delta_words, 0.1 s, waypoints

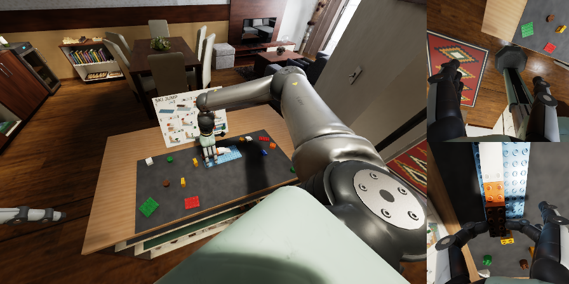R -34 618 487, -1 100 0, 34 0 -94, 25, tips 0 -24 128, 23 78 145, 0 19 129, -23 77 145. L -372 303 38, 1 100 0, 84 -1 54, 126, tips 0 76 145, 23 -74 147, 0 -74 147, -23 -74 147. Base. Head -33 48. Camera 687, 0 74 67, 100 0 0

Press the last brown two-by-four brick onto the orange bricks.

R left 1 down 2 near 1 tipaway 0 close 16t500500499i500500500m500499500r500500500 L left 1 away 1 tipaway 0 B500500500 E504499
